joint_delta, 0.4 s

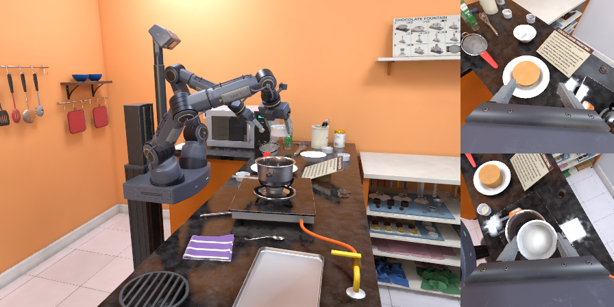R joints 23 42 60 53 -32 88 -50, 593 -177 1201, 17 47 -87, 94 -34 0, 73. L joints -113 34 -102 123 -33 42 71, 397 228 1147, 53 47 -71, 65 -76 0, 88. Torso joints 546. Base. Camera 817 -1493 1430, -30 92 -24, 95 31 -1

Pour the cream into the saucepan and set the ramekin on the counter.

R580514502647494373493494 L499500499499500502499500 B500500500
